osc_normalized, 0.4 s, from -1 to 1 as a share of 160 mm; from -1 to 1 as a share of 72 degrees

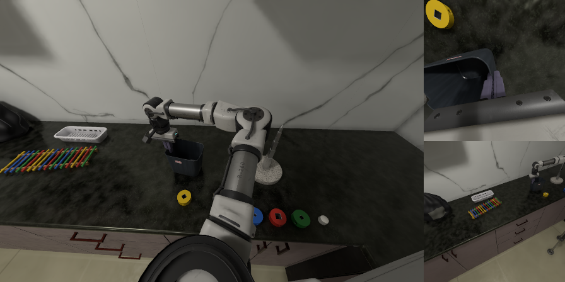R 753 65 988, -2 -4 -100, 46 89 -5, 2. Base. Head -14 43. Camera 250 -20 1479, 71 -17 -68, -24 -97 0

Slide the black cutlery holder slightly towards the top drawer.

[-0.021, 0.137, -0.075, -0.002, -0.001, 0.006, 1.00, 0.000, 0.000, 0.000, 0.000, 0.000]
